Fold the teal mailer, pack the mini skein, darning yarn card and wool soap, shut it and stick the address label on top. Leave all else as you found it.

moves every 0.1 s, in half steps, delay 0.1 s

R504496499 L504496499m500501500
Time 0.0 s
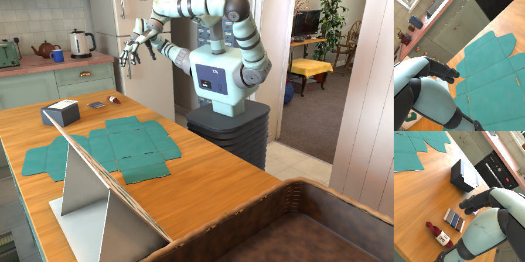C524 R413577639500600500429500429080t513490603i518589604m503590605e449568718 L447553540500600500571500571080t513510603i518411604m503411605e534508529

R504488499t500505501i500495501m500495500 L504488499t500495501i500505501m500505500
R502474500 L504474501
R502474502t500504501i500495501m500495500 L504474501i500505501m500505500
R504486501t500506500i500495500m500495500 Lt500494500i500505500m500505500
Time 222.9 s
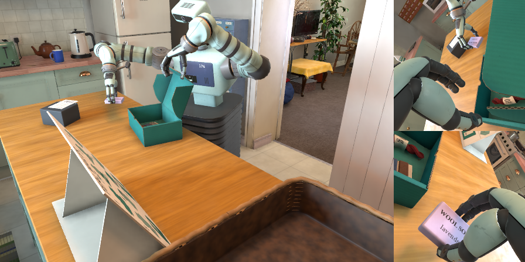C524 R408600565507600501504500400045t513511604i518568605m503568605e376561658 L478563517490599502592510461044t513489605i518433605m504432605e557560533

R589488455498466500500e511514419
R590492460498470500500
R591494466498474498500
R592494472500478498500
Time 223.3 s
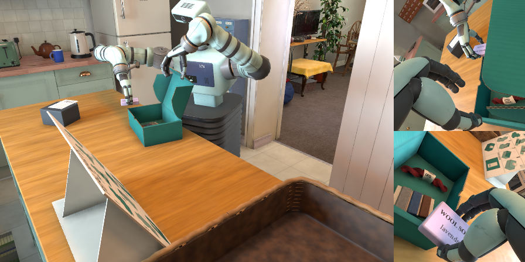C524 R428599555506600502528500404045t513511604i518568605m503568605e378563640 L478563516490599502592510461044t513489605i518433605m504432605e557560533

R589496477500480500500
R574498484498484500500
R553498490498488498500
R528498497
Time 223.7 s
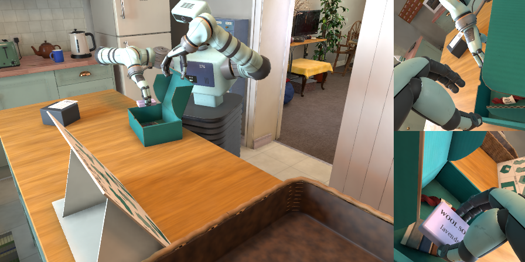C524 R446599550506600503541500409045t513511604i518568605m503568605e384564626 L478563516490599502592510461044t513489605i518433605m504432605e557560533

R508496500500498500500
hold
hold
hold
hold
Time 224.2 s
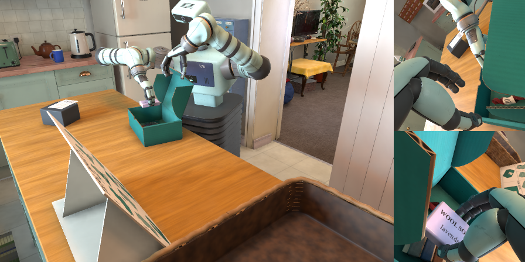C524 R448599549506600503543500410045t513511604i518568605m503568605e385564623 L478563516490599502592510461044t513489605i518433605m504432605e557560533

R501522504
R501548504
R500562502
R500564502
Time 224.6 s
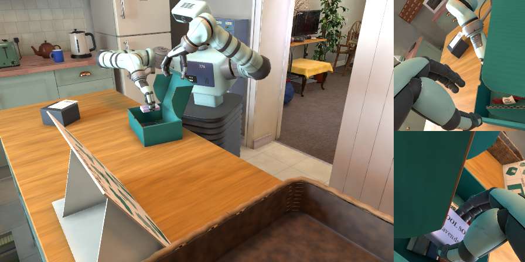C524 R448606549506600503543500410045t513511604i518568605m503568605e385567623 L478563516490599502592510461044t513489605i518433605m504432605e557560533

R500554502
R500542502
R503530504
R503520504
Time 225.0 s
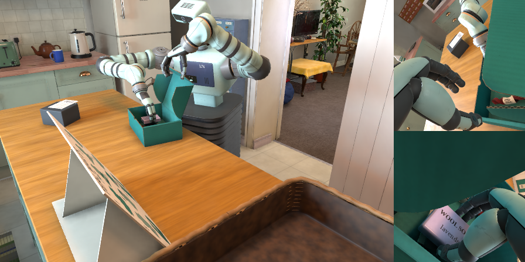C524 R447618549506600503543500410045t513511604i518568605m503568605e385575623 L478563516490599502592510461044t513489605i518433605m504432605e557560533

R500508502
hold
R500498502
hold
hold
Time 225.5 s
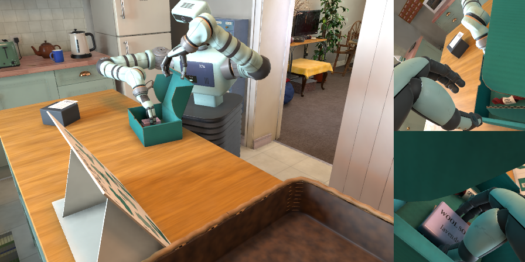C524 R448620549506600503543500410045t513511604i518568605m503568605e385577623 L478563516490599502592510461044t513489605i518433605m504432605e557560533

hold
Rt501507500i499495500m500497500
Rt501500500i500499500m500499500
Rt500499500i500501500m500501500
Rt500499500i500502500m500502500
Rt499499500i500503500m500503500
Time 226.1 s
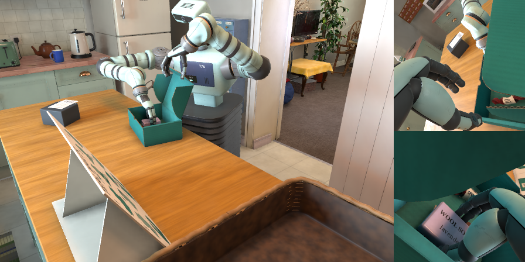C524 R448620549506600503543500410048t513509604i518569605m503569606e385577623 L478563516490599502592510461044t513489605i518433605m504432605e557560533

Rt500498500i500503500m500503500
Rt500493500i500506500m500506500
Rt500494500
Rm500504500
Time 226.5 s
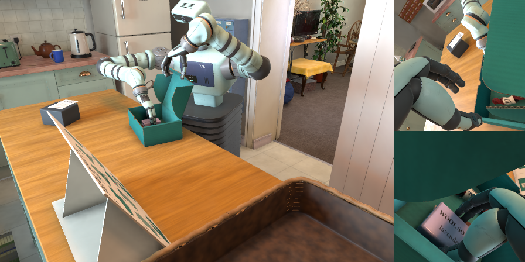C524 R448620549506600503543500410054t513506605i518573606m503573606e385577623 L478563516490599502592510461044t513489605i518433605m504432605e557560533

hold
hold
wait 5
R500482502
R500454502
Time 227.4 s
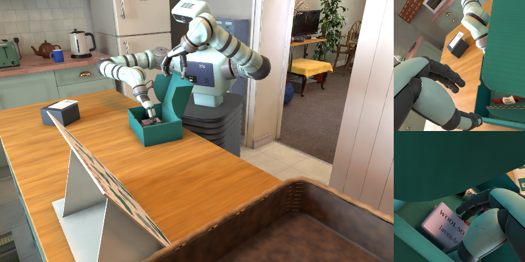C524 R448620549506600503543500410062t513502605i518576605m503576605e385577623 L478563516490599502592510461044t513489605i518433605m504432605e557560533

R500430502
R502414502
R489418508498498498500
R468436516491492494500
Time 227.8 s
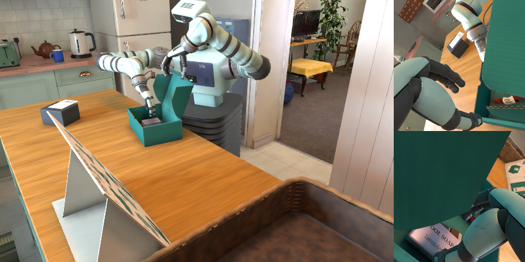C524 R448607549506600503543500410062t513502605i518576605m503576605e385569623 L478563516490599502592510461044t513489605i518433605m504432605e557560533

R444458525486486490500
R424474531484480489500
R417484534481478487500
R419486534481480487500
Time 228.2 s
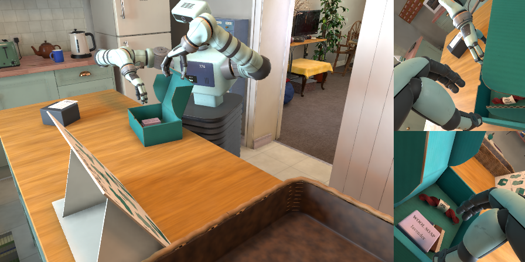C524 R437597553513599494551489415062t513502605i518576605m503576605e379569636 L478563516490599502592510461044t513489605i518433605m504432605e557560533

R430488530484482489500
R447490522486486492500
R468492514491490496500
R489496506
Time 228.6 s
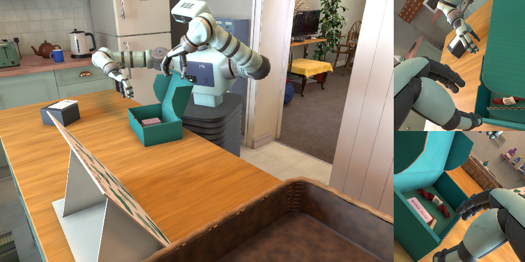C524 R421595559523596484560473425062t513502605i518576605m503576605e375574651 L478563517490599502592510461044t513489605i518433605m504432605e557560533

hold
hold
hold
hold
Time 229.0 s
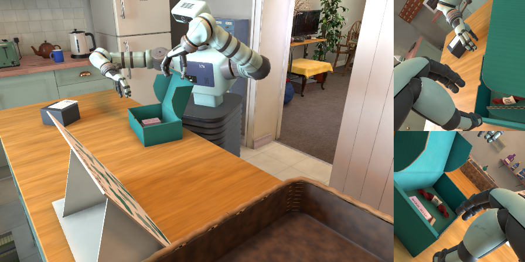C524 R420594560524596483562472426062t513502605i518576605m503576605e375575652 L478563516490599502592510461044t513489605i518433605m504432605e557560533

hold
B501506494
B502515484
B503526472
B504536461
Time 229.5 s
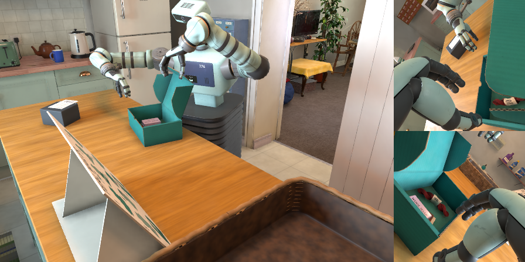C524 R419595561524596482560471425062t513502605i518576605m503576605e377575653 L476562516490600502591510459044t513489605i518433605m504432605e557560530

B505545452
B507552444
B508558437
B509562433
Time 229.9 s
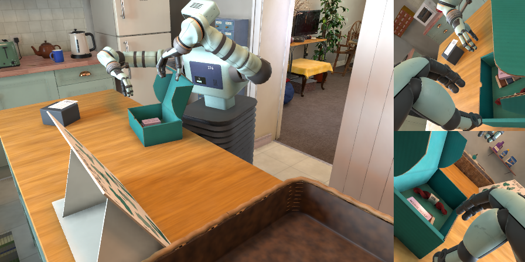C524 R423594563520596479549472417062t513502605i518576605m503576605e394575661 L474563511490599503584510446044t513489605i518433605m504432605e554560514

B509564430
B510565429
B510564431
B509561434
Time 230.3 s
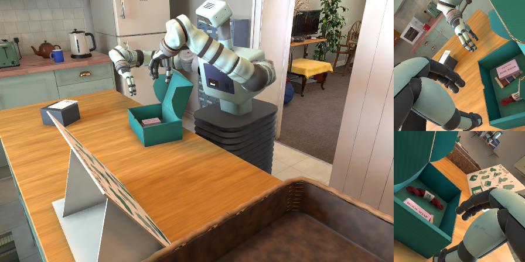C524 R427594567516596475530472409062t513502605i518576605m503576605e420575669 L466563505491599505571510430044t513489605i518433605m504432605e545560491

B508555439
B507549446
B505541455
B504533465
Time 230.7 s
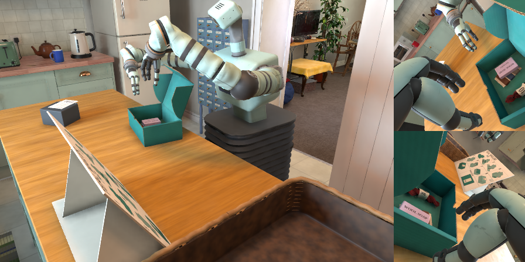C524 R432594568511596473512472405062t513502605i518576605m503576605e444575670 L458563500492599507556510418044t513489605i518433605m504432605e533560472

B502523476
B501512487
hold
hold
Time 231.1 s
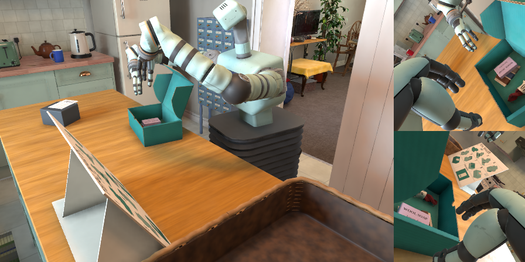C524 R434594569508596473505472404062t513502605i518576605m503576605e454575670 L455563499493599508549510414044t513489605i518433605m504432605e527560465

hold
hold
hold
R513476493502502502500t500497500i500503500m500503500 L512520498507500503500
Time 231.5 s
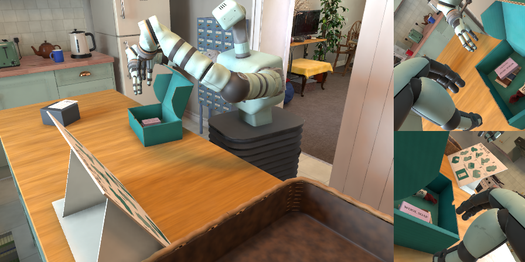C524 R434594570509596472505472404062t513502605i518576605m503576605e454575670 L454563500493599507549510414044t513489605i518433605m504432605e527560465

R523456494504502501500t500496500i500504500m500504500 L516546501514500508500
R535436489506504501500 L524568499520498510500
R542420486506504501500 L529584501525498514500
R546412485506504501500 L531590500527500515500
